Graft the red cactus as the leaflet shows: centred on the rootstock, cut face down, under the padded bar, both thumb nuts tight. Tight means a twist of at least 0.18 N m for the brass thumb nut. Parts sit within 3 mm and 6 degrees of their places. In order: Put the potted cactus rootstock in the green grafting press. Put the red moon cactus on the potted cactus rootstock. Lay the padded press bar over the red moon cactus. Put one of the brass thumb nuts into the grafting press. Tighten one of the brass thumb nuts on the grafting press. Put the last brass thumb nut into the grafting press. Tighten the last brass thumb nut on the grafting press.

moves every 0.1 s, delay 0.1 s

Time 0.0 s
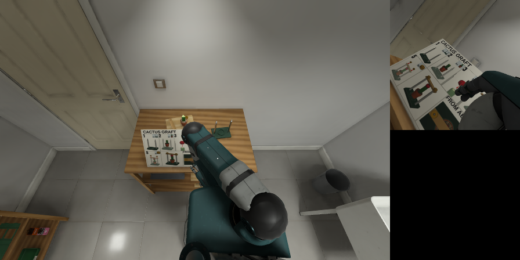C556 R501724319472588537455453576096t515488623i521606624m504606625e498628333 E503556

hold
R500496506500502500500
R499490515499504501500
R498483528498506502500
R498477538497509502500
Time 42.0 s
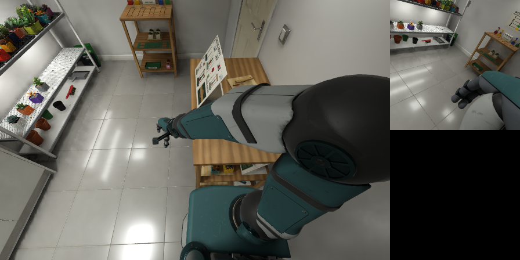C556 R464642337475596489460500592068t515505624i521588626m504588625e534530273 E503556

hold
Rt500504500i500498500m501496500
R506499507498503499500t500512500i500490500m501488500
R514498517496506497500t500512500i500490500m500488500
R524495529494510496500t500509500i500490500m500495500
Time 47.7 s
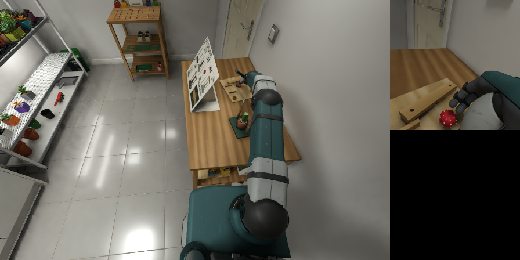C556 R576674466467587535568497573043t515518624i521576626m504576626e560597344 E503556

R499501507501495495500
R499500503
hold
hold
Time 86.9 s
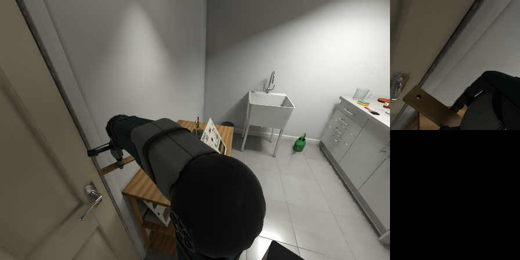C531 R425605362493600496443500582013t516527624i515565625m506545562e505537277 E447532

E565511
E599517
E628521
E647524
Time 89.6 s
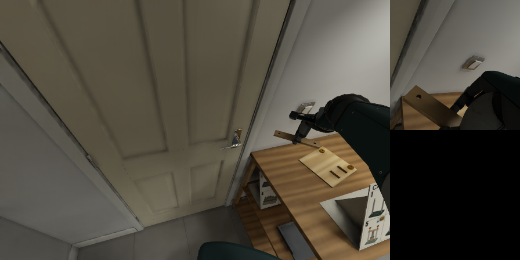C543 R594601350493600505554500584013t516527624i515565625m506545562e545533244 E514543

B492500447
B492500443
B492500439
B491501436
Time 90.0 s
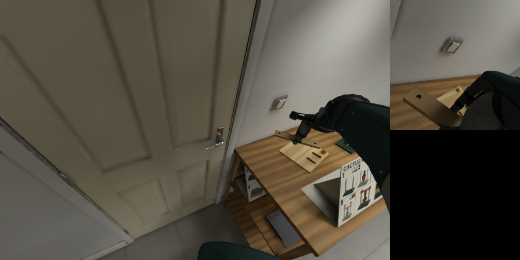C543 R594601350493600505555500584013t516527624i515565625m506545562e545533244 E514543

Rt500510498 B490501432
B490501429
B490501426
B489501423
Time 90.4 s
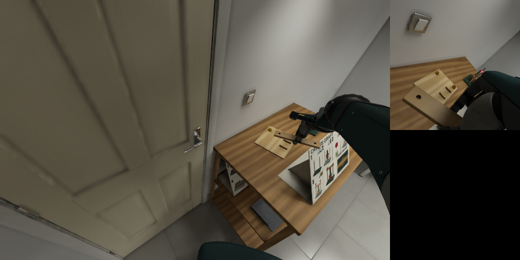C543 R594601350493600505555500584013t515527624i515565625m506545562e545533245 E514543

B488501421
B488501419
B488501416
R501500500 B488501414
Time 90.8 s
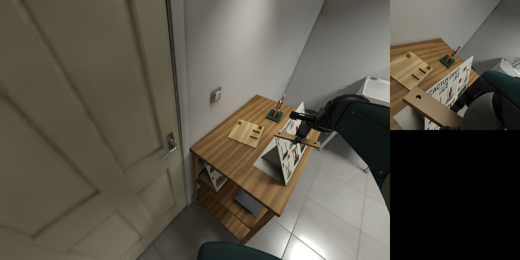C543 R594601350493600505555500584013t515527624i515565625m506545562e545533244 E514543

B488501412
B487501411
B487501410
B487501408
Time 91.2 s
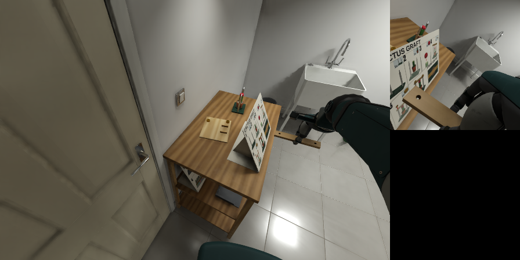C543 R594601350493600504555500584013t515527624i515565625m506545562e545533245 E514543

B487501408
B487501407
B487501407
B487501407
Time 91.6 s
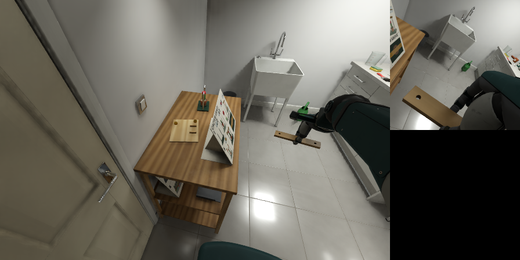C543 R594601350493600504555500584013t515527624i515565625m506545562e545533245 E514543

B487501408
B487501409
B487501410
B487501411
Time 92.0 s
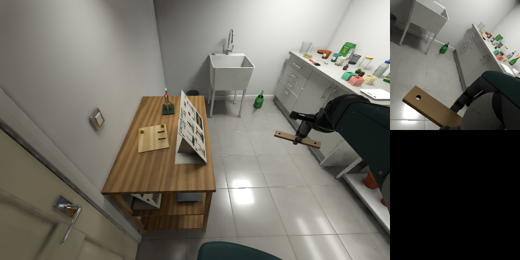C543 R594601350493600504555500584013t515527624i515565625m506545562e545533244 E514543

B488501413
B488501414
B488501416
B488501418
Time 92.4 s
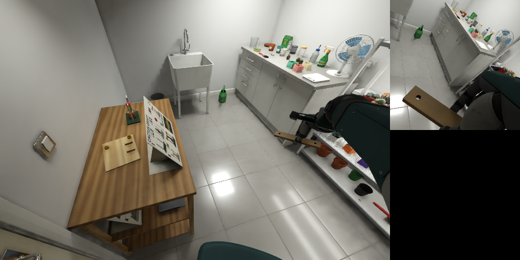C543 R594601350493600504555500584013t515527624i515565625m506545562e545533245 E514543

B489501422
B489501425
B490501428
B490501431
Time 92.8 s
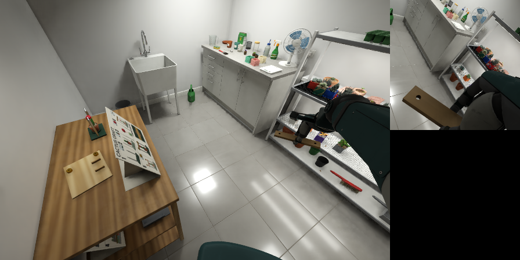C543 R594601350493600504555500584013t515527624i515565625m506545562e545533245 E514543

B491501434
R500500500 B491501438
B492501441
B492501445
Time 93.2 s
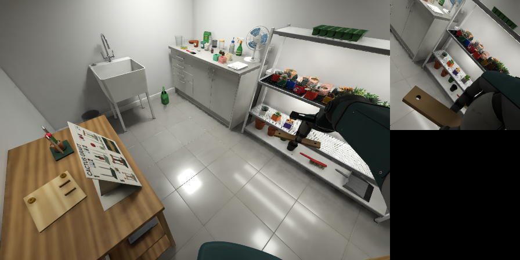C543 R594601350493600504555500584013t515527624i515565625m506545562e545533245 E514543

B493501450
B493501455
R499500500 B494501459
B495501462
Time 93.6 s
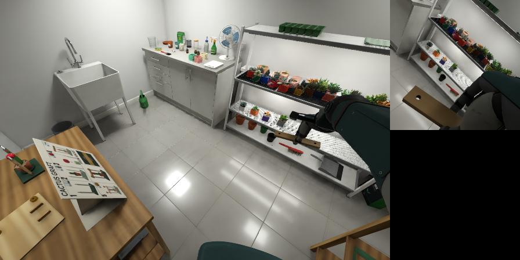C543 R594601350493600505555500584013t515527624i515565625m506545562e545533245 E514543

B496501467
B496501472
B497501477
R500499500 B498501482
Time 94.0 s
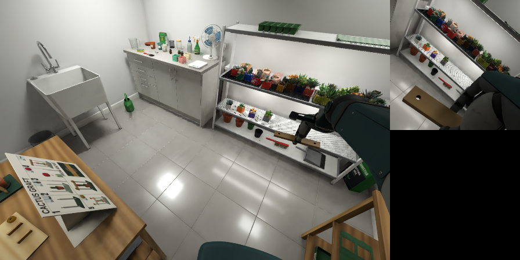C543 R594601350493600505554500584013t515527624i515565625m506545562e545533244 E514543

B498501486
R500500501 B499501491
hold
hold
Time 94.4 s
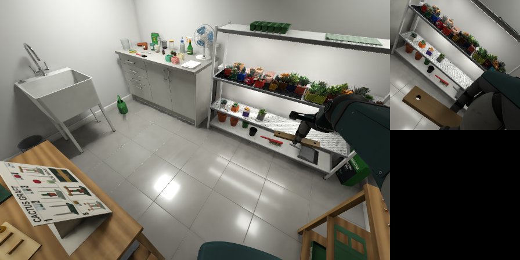C543 R594601350493600505554500584013t515527624i515565625m506545562e545533244 E514543

hold
hold
B500500500
B503500503
B509500509
